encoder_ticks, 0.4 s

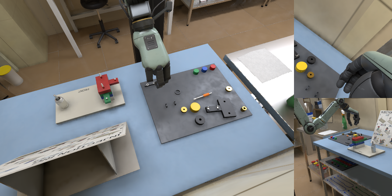R joints -15 14 115 9 -93 -11, 585 194 175, 0 1 -100, 86 50 0, 29, tips 20 32 148, 31 79 150, 8 80 150, -13 49 79. Torso joints 751. Base. Camera 936 246 600, -51 -14 -85, -20 98 -4
1872,2205,3355,2154,995,1923,29,20,32,148,31,79,150,8,80,150,-13,49,79,751,0,0,2048

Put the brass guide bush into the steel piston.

1733,2242,3276,2077,1049,2024,19,20,36,147,30,76,149,8,77,149,-13,48,78,751,0,0,2048
